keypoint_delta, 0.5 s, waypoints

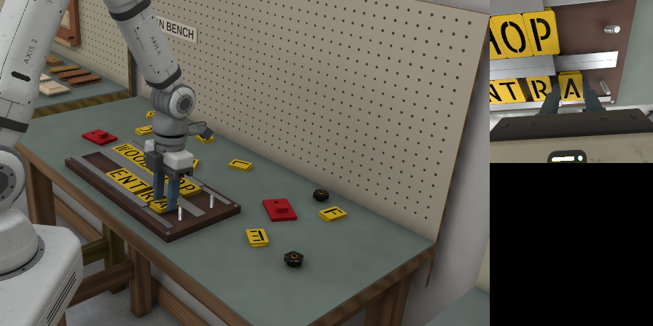R -135 611 1065, -7 100 -6, 68 0 -73, 37. Base. Camera 651, 2 43 90, 100 -6 0

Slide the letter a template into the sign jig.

R490503491512502525525502510 B500500500
